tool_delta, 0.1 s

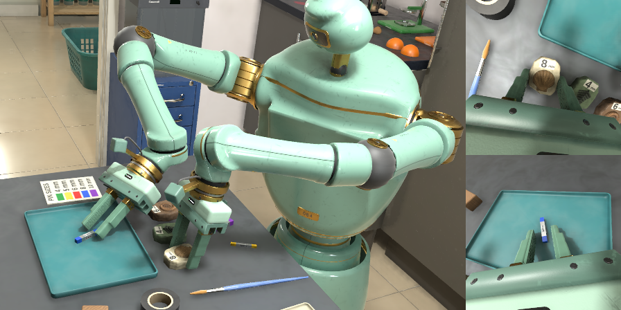R -173 647 930, -53 56 -63, -76 1 65, 28. L -5 652 884, -20 97 -13, -58 -1 81, 48. Camera 1518, 6 45 89, 99 -13 0

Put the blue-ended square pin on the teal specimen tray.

R503500497 L500500501500500500490
